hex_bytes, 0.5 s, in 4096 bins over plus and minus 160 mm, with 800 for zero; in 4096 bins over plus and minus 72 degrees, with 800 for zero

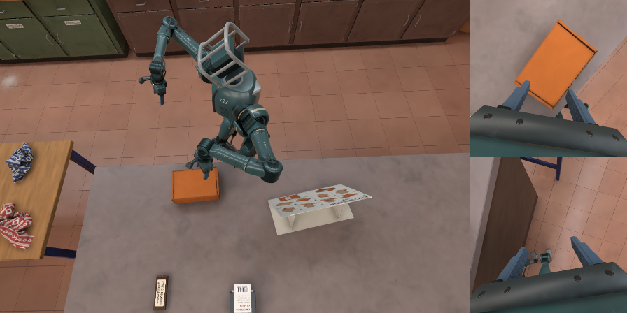R -494 1199 939, -24 96 -13, -51 -1 86, 85. L -218 1202 474, -22 96 -17, -49 4 87, 71. Base. Camera 1414, -4 91 42, 100 4 0

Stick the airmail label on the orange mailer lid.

8008008008008008003AB88F1638EA98485C931AFC800800800
